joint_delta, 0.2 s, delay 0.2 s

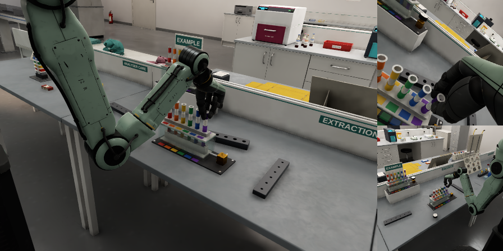R joints 5 7 126 11 -95 -11, 566 15 185, 5 3 -100, 98 19 5, 3, tips 20 42 148, 32 65 150, 8 64 149, -14 52 67. Torso joints 705. Base. Camera -93 -591 587, 61 65 -45, 75 -66 5

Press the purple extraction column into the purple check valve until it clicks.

R499491486499518496497t501515495i497492497m499494497r500500500 T499 B500500500
